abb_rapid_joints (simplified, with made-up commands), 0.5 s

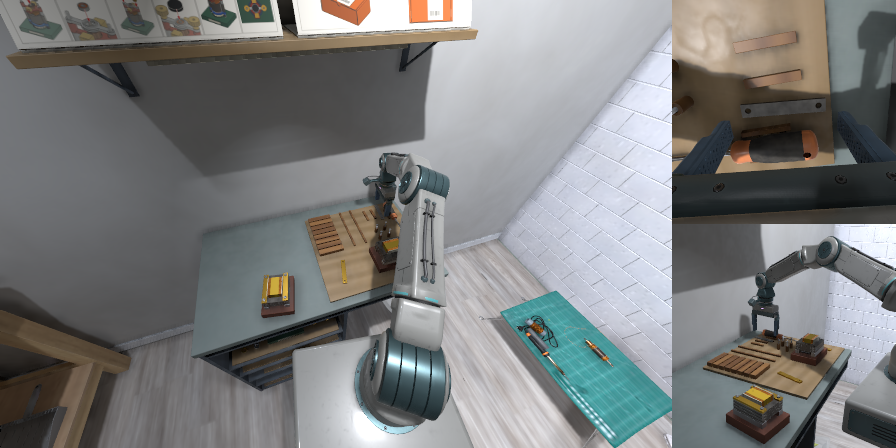R joints 25 67 21 54 -22 63 -100, 717 -198 53, 0 0 -100, 100 6 0, 104. Torso joints 587. Base. Camera 2 137 748, 67 -11 -73, -17 -99 0
MoveAbsJ [25.4,66.8,20.7,53.6,-21.7,62.7,-100.2], v10, fine, tool0;
g_MoveTo 103.7;
Set_torso [587.5];
Set_base [0.0,0.0,0.0];

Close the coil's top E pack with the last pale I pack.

MoveAbsJ [25.3,69.1,20.4,53.7,-21.8,60.2,-100.1], v60, fine, tool0;
